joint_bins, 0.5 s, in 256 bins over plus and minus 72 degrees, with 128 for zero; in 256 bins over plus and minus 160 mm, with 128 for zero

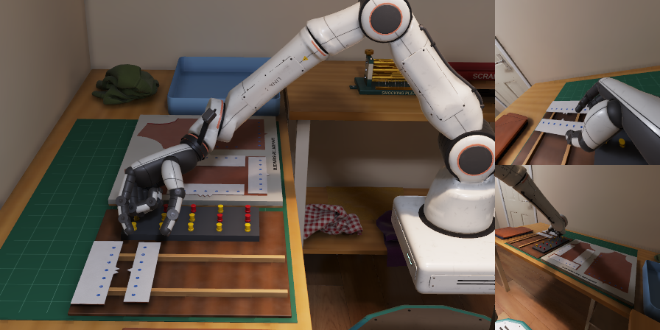R joints 5 30 102 79 50 -71, 739 167 72, 2 80 -60, 100 -2 1, 32, tips 20 29 177, 21 102 178, 9 63 91, -15 60 81, -32 59 73. Torso joints 347. Base. Camera 547 1293 785, -1 -89 -46, -100 0 1

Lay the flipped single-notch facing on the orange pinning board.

126 126 128 125 121 133 57 129 129 128 128 128 128 128 128 135 128 128 134 129 127 135 128 128 128 128
